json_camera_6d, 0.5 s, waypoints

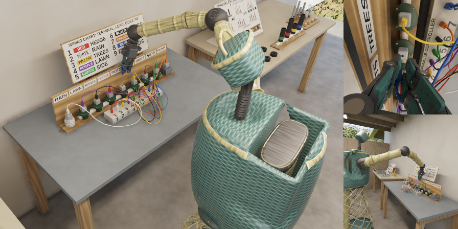R -270 -269 2066, -28 81 51, 53 57 -63, 12. Base. Camera 1355, 5 -76 -65
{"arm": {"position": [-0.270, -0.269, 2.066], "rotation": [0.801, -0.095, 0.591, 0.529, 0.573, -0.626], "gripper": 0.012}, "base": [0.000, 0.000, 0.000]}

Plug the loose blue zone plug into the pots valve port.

{"arm": {"position": [-0.280, -0.240, 2.087], "rotation": [0.793, -0.065, 0.605, 0.524, 0.578, -0.625], "gripper": 0.000}, "base": [0.000, 0.000, 0.000]}
